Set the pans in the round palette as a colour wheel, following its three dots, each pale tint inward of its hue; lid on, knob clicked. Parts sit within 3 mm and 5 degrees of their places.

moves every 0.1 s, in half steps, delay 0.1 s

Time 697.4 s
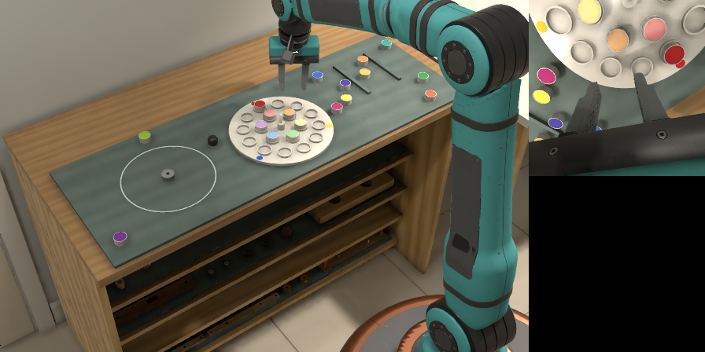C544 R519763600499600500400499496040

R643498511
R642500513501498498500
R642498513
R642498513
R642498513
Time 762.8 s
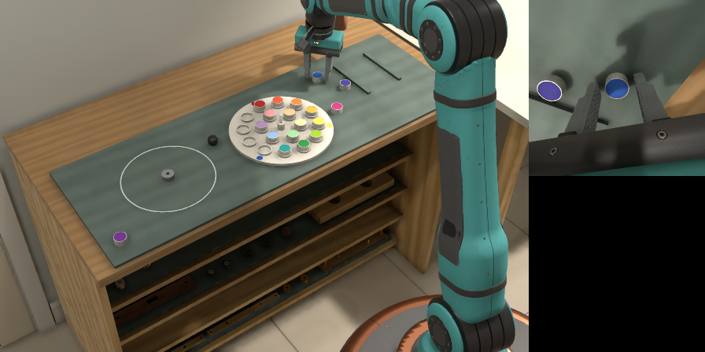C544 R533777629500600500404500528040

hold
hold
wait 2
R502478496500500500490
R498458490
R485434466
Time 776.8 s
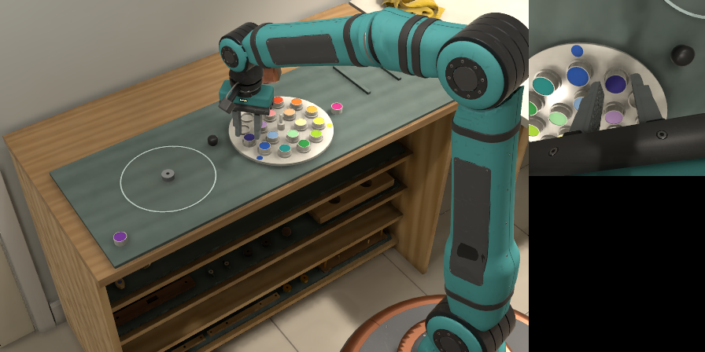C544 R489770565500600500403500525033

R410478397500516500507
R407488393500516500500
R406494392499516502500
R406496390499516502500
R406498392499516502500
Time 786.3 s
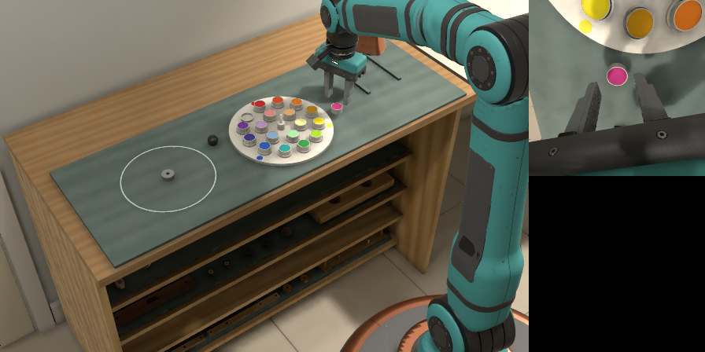C544 R543770597500600500419500559040

hold
R499514497
R499526497
R499534497
R501530498
R501522498
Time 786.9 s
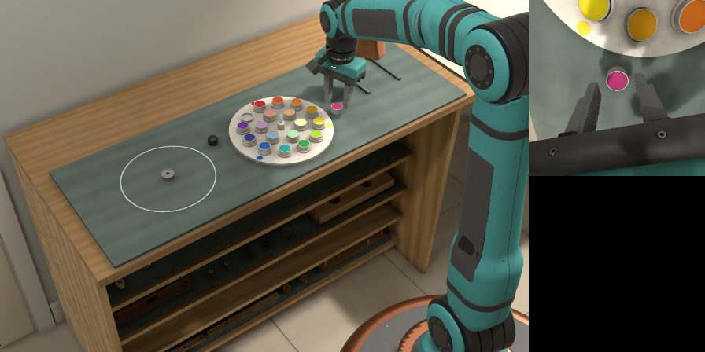C544 R543774597500600500419500559040

R501514498
hold
hold
hold
R500498500500500500479
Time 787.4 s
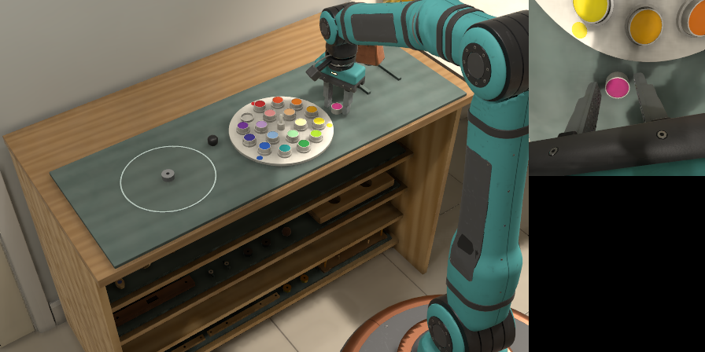C544 R543777597500600500419500559040

hold
hold
R501498498
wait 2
R501498498502500501490
R501494498
R499480497
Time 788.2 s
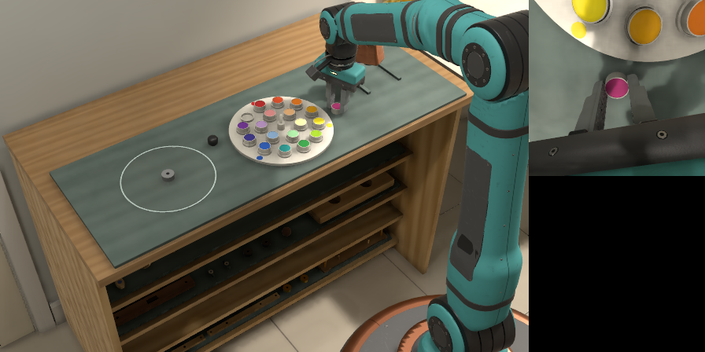C544 R543777597500600500419500559026

R493462497
R463442493
R430434488
R395442483
R377458478
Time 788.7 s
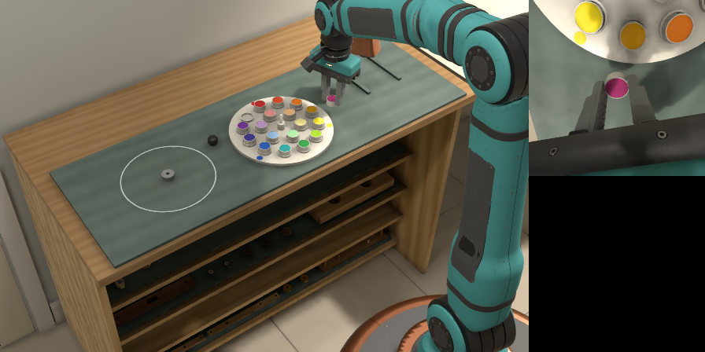C544 R538769597500600501420499559026

R368476479
R364486479
R364496479
R366500478
R376508480
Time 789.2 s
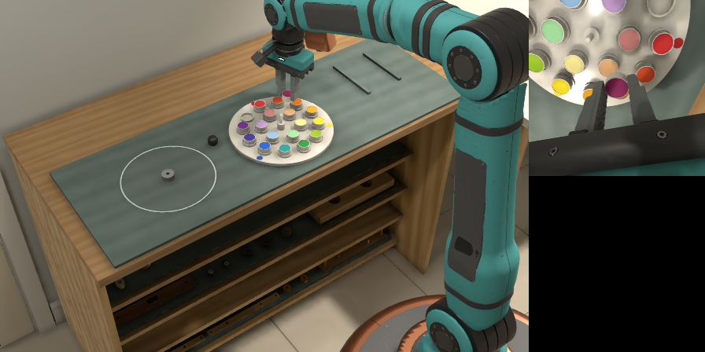C544 R510763592501600501420500559026

R393516482
R426524487
R461528492
R486520498499500502500
hold
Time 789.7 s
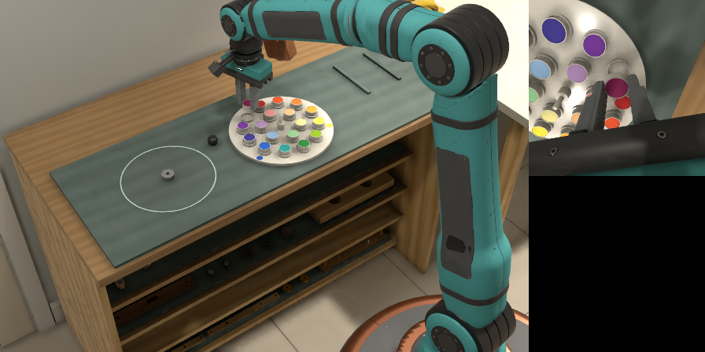C544 R490767589500600501419500559026

hold
R503498499
hold
R503500499
R503510499
R504520502
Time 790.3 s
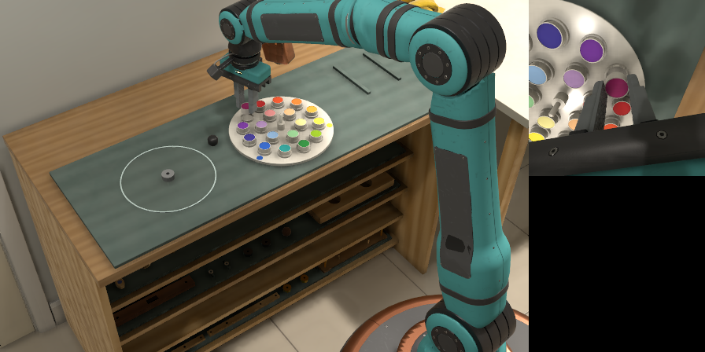C544 R489769589500600500419500559026

R504524502
R504520502
R503514499
R503510499
hold
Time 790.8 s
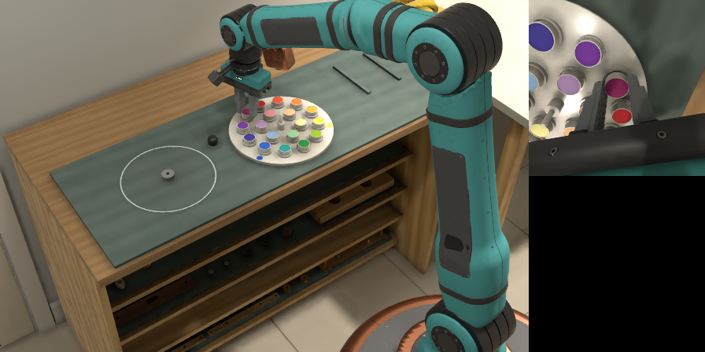C544 R489773589500600500419500559026

hold
R503498499
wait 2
R503498499500500500510
R503498499500500500508
hold
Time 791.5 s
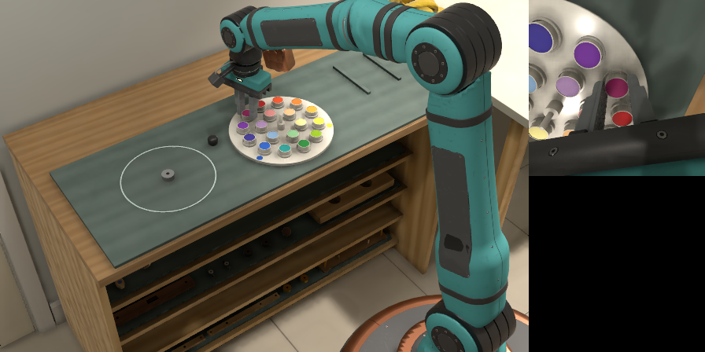C544 R489774589500600500419500559026

hold
R501486498
R501468498
R489444486
R469424463
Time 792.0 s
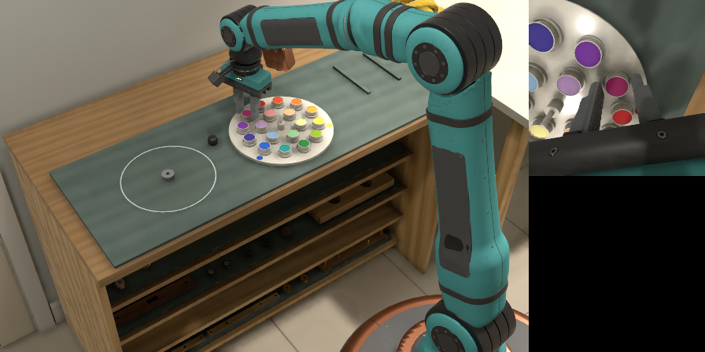C544 R489773589500600500419500559034

R445422435
R426434415
R415456401500500500509
R408474396
R406486392
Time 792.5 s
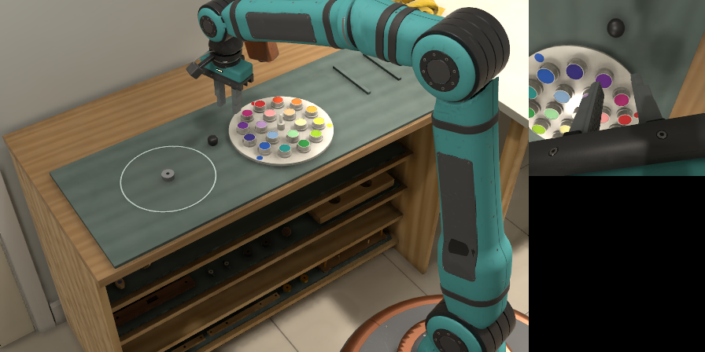C544 R478759576500600501419500559042

R406494392
R406502392
R407510393
R415526401
R427546416
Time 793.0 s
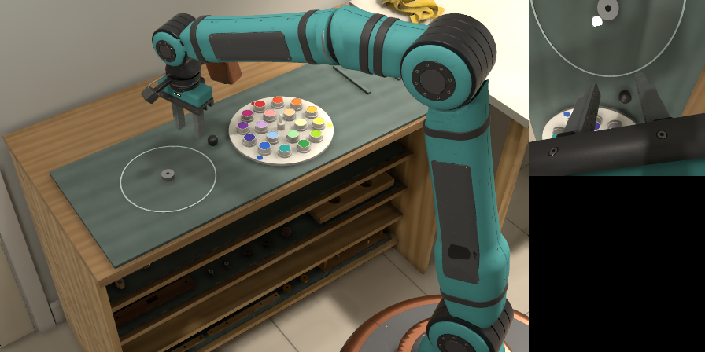C544 R457758553500600501420500559043

R449558440
R472556466
R491538487
R500520496
hold
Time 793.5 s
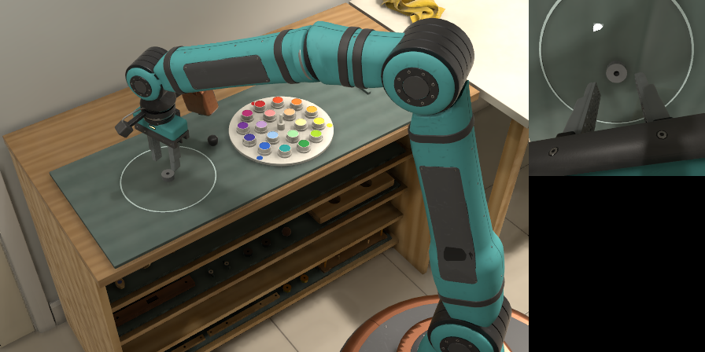C544 R447769541500600501419500559043

hold
hold
R502514501
R502530501
R503540499
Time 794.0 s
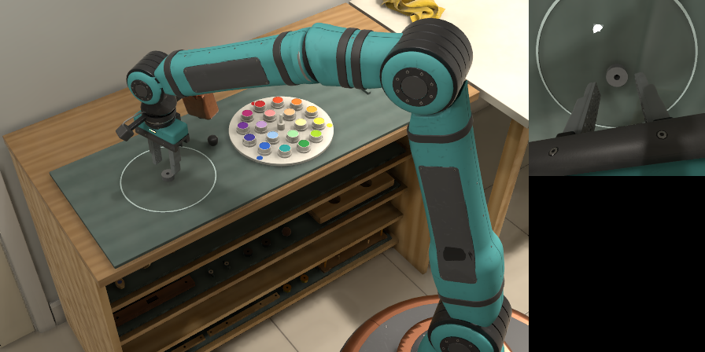C544 R447771541500600500419500559043

R503534499
R504522497
R503512499
hold
R500500500
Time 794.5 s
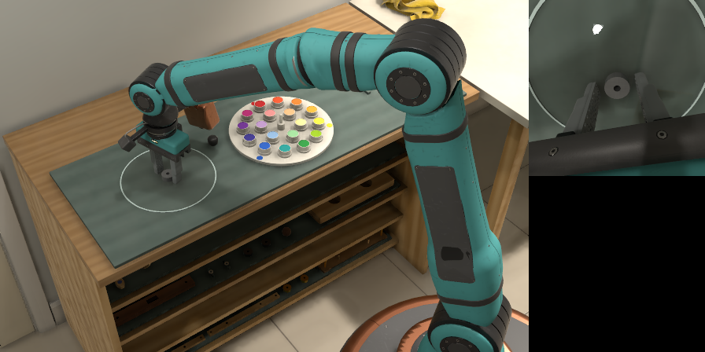C544 R447778541500600500419500559043

hold
R501498498500500500474
hold
hold
hold
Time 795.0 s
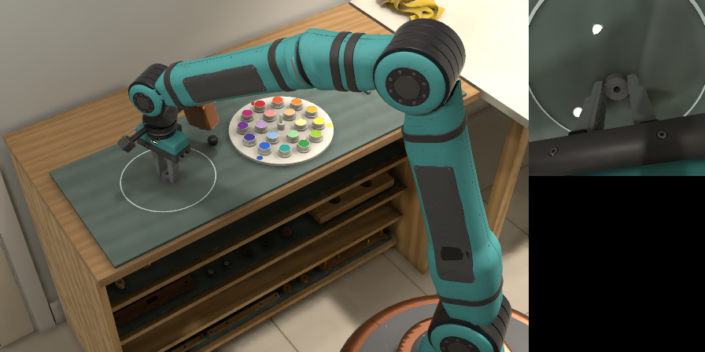C544 R447778541500600500419500559026

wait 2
R503480499
R507460503
R524432514
R549416528
R577418544
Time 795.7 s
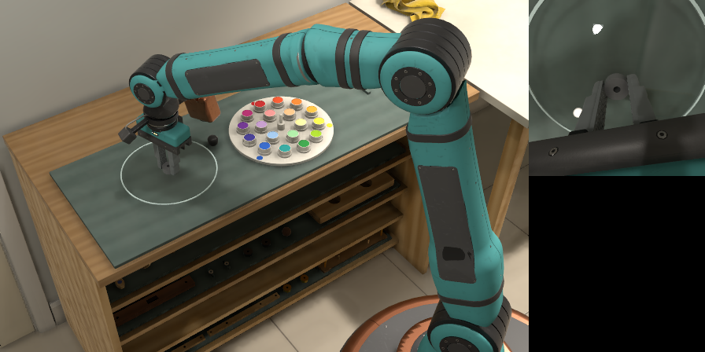C544 R449771542500600500420500559025

R596434555
R607456563
R613474566
R616486567
R618492568
